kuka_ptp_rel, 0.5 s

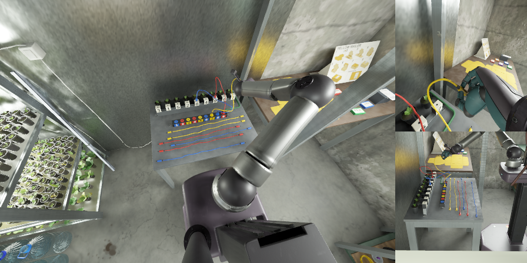R joints 55 58 46 90 49 -45 -33, 666 -321 239, 55 -8 -83, 28 -92 27, 1, tips 18 36 106, 18 58 108, 7 46 62, -10 43 56, -22 42 50. Torso joints 743. Base. Head -12 58. Camera 10 137 854, 52 -11 -85, -21 -98 0

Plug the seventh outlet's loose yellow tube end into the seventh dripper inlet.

PTP_REL {A1 0.86, A2 17.32, A3 7.17, A4 -7.61, A5 -25.22, A6 -4.43, A7 29.25}
GRIP(0.0)
SET_thumb({thumb_x -0.6, thumb_y -3.7, thumb_z 3.1})
SET_index({index_x -1.0, index_y 3.5, index_z 2.5})
